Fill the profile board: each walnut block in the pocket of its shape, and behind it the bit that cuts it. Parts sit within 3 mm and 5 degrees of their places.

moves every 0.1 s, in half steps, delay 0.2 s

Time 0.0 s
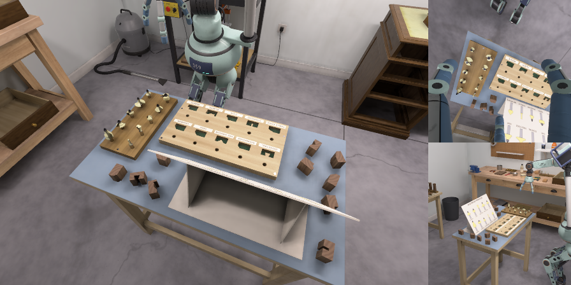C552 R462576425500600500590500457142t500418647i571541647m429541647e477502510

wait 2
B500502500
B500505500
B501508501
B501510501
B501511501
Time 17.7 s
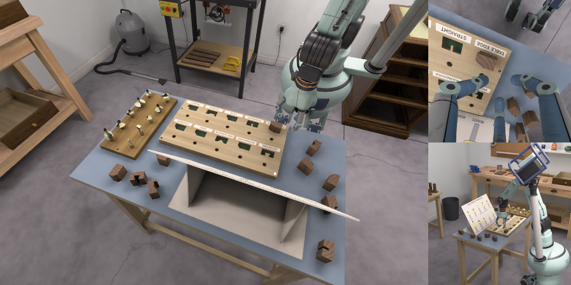C552 R569631369500600501585501447043t500471646i526515647m475515647e601509421

R521530412498532500500
R510528425498526500500
R505520446498518500500
R500514464498512500500
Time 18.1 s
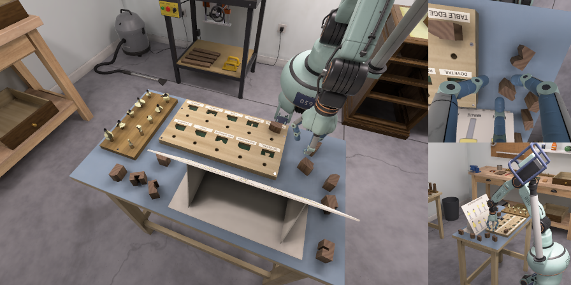C552 R576637350500600501569501427043t500471646i526515647m474515647e599517408

R499506484498506500500
hold
R500500500
hold
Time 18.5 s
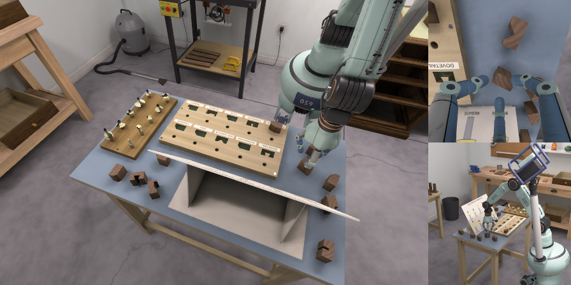C552 R576639343500600501563500422043t500471646i526515647m474515647e598519404

R500502500
R500510500
R502518500
R502528500
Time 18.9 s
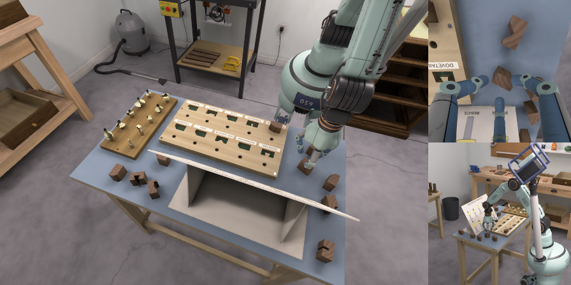C552 R576640343500600500563500422043t500471646i526515647m474515647e598519404

R502534500
R500530500
R500524502t500505500i495497500m505497500
R500516502t500502500i498499499m502499499
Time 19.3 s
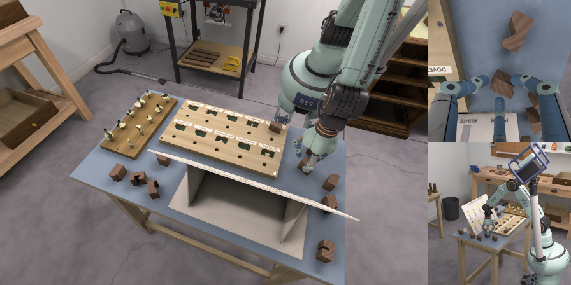C552 R577647343500600500563500422043t500471646i526515647m474515647e597522401

R500508500t500504499i494496498m506497498
Rt500504500i496497500m504498500
Ri497498501m503498501
Rt500503501i498499501
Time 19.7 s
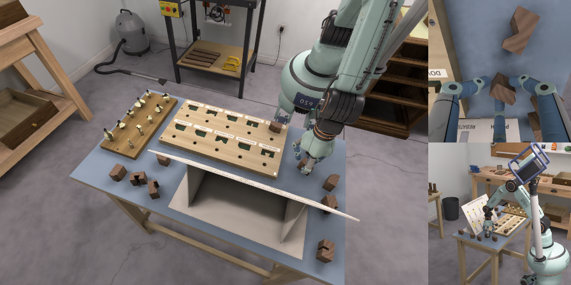C552 R577649343500600500563500422033t500475646i521512646m479512645e597523400

Rt500504500i496498500m499501500
R500502500t500499500i498500499m501499499
Rt500502499i495497498m506497498
Rt500503498i493496497m508495497
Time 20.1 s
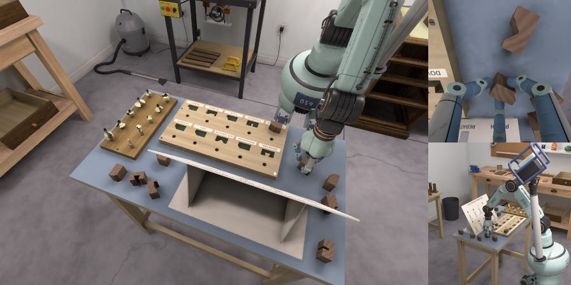C552 R577649344500600500563500422028t500479646i519511647m479512647e597523400

Rm508496497
hold
hold
R500492500i493498497
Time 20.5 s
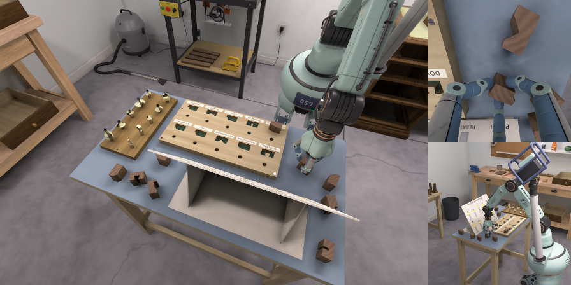C552 R577649343500600500563500422026t500480645i519509646m481510646e597523400

R500482502500502500500
R492470509500512502500
R481460517500526502500
R469458529498540502500
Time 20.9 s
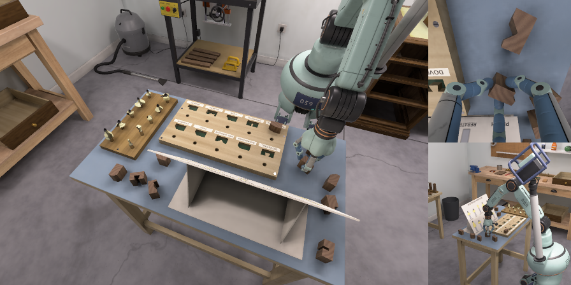C552 R576645344500600500560500420026t500480645i518509646m481510646e597521402

R457464540498554502500
R447480550497570504500
R440494557497582504500
R437500563495586503500
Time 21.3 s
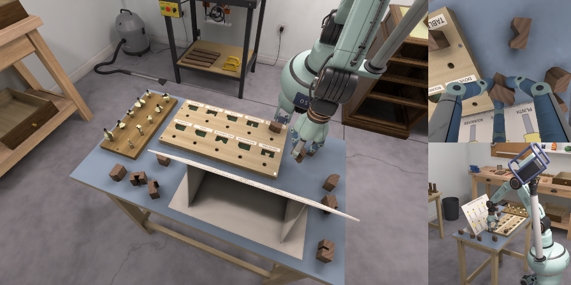C552 R567638352498600498523499403026t500480645i518509646m481510646e596516410

R435502564495588503500
R435502562495588503500
R435504564493588503500
R435504564493588503500m508498498
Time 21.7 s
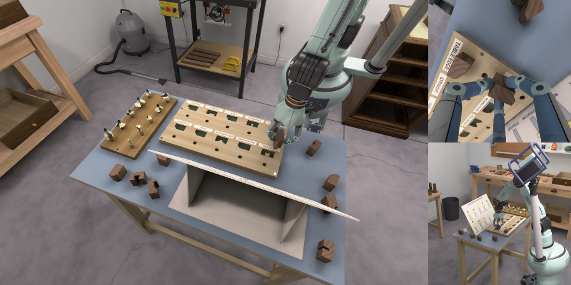C552 R553639366495600497459495409026t500480645i518509646m481510646e593514416

R435502564493588503500
R435502562491586503500
R435504562489586502500
R435504560489586502500i493499498
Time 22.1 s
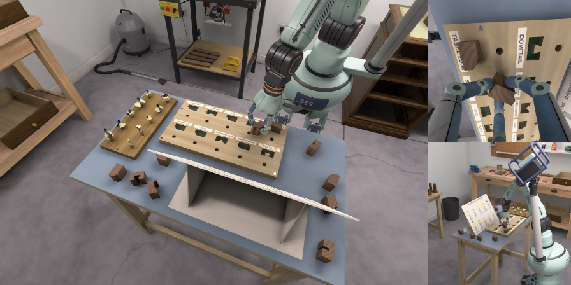C552 R538639379492600496412490454026t500480645i519509646m481510646e588513420

R437502561490586500500
R445502554492574501500m508498497
R456502543494558501500
R469500529494542501500t500502500i493498497
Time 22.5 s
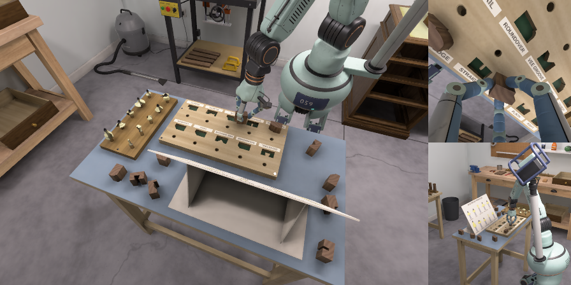C552 R524640391489599494402489514026t500480645i519510646m481510647e583514424

R481500519496528501500
R490500511
R497500504500504500500
hold
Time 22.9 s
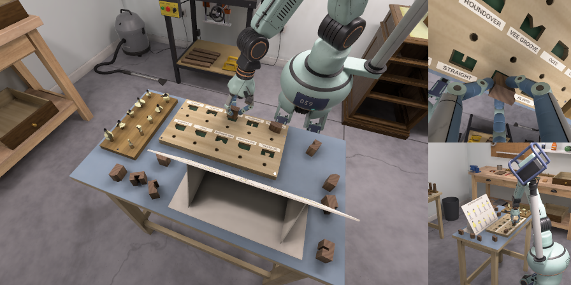C552 R519640396487599494407490536026t500480646i519509646m481510647e581514425

hold
R500504498502500502500
R503508496
R503510496504500501500
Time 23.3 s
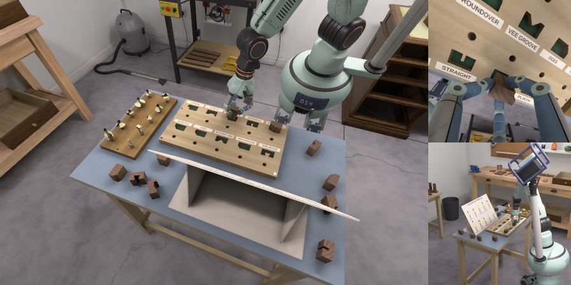C552 R519640396487599494408490537026t500480646i519509646m481510647e581514425

R500510498
R500508500
R502506500
hold
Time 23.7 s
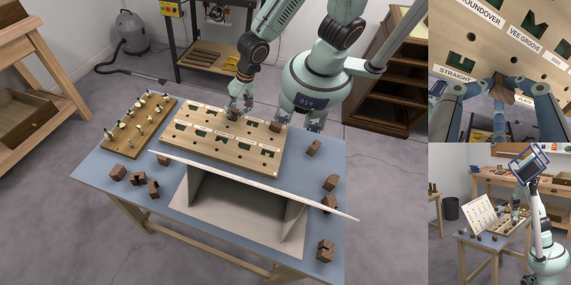C552 R520642396486599496408489536026t500480646i519509646m481510647e580515424

R502502502
R504502503
R504502501502500498500i493499498
R500502498507500497500
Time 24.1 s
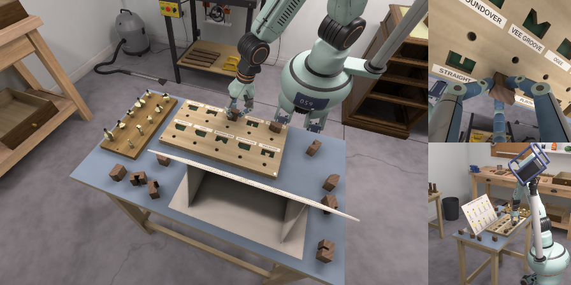C552 R520643396486599496408489536026t500480646i519509646m481510647e580515424

R499504496509500495500m508497496
R497506495511500494500
R496506497508500491500
R496508499502500488500m507497497
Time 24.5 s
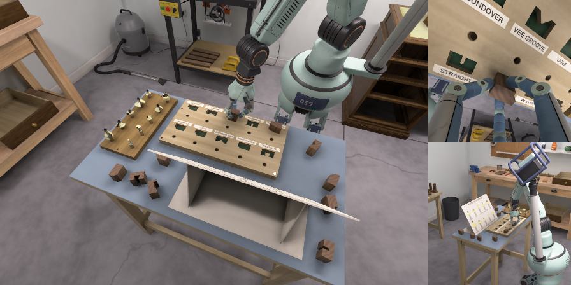C552 R520644395489599502407489536026t500480646i519510646m481510646e578517422

R494510501500502488500
R494510501498502488500
R496508501498500489500
hold
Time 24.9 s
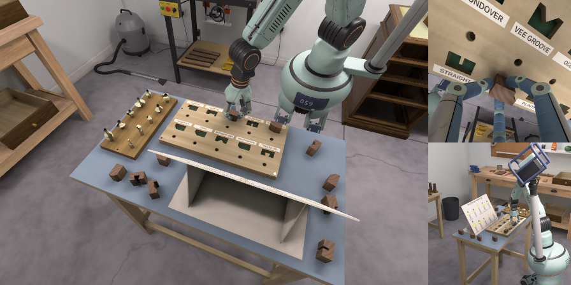C552 R519646395498600503407497536026t500480646i519510646m481510646e574520421

Ri492498497
hold
Rm507498497
Rt500501500i496499499m504499499
Rt500501500i499500500m501500500
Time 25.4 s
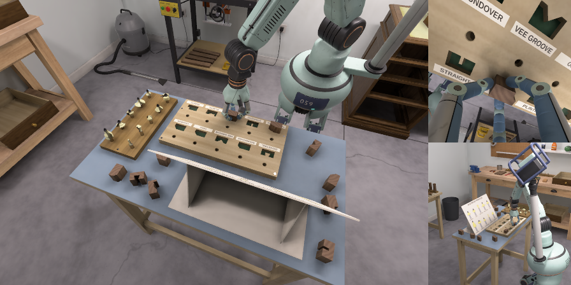C552 R519646395500600502407500536027t500480646i519510647m480510646e573521421

Rt500498500i502501500m498501500
Rt500496500i504502500m497502500
Rt500496500
hold
Rt500498500i501501500
Rt500498500i500501500
Ri500501500m499501500
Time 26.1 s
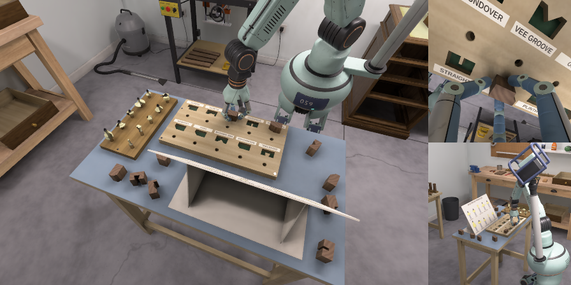C552 R519646395500600502407500536035t500475646i523512646m478512646e573521421

Ri500501500
Ri500501500
Rt500499500
hold
R500498500
R500492500
R500482500
R500468500
R507458497500498500500t500497500i503502500m498502500
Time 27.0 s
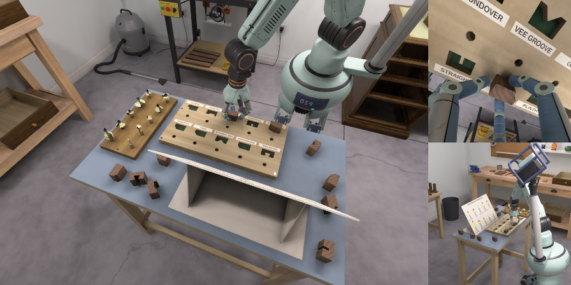C552 R519645395500600502407500536037t500473646i523513647m477513646e574520421

R520452489500490500500
R540452480500480498500
R561458472498472498500
R581474463498464500500m499500500
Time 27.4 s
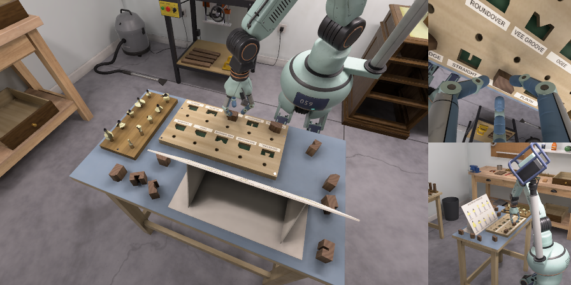C552 R522636394500600502405499531042t500471646i525514647m475514646e581515424

R597492451498454500500
R610506445500448498500
R612512446500446498500
R615516444498446498500
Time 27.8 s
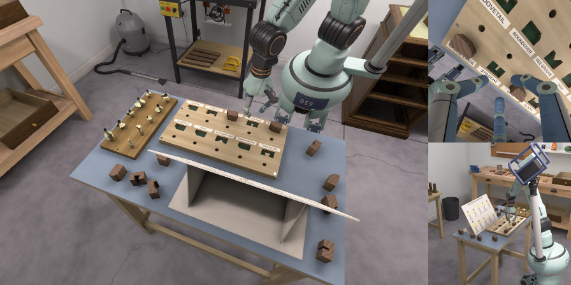C552 R541631385500600501400500502043t500471646i526515647m474515646e592510424

R612520446498446498500
R614522446498446498500
R612522446498446498500
R603518450498452498500
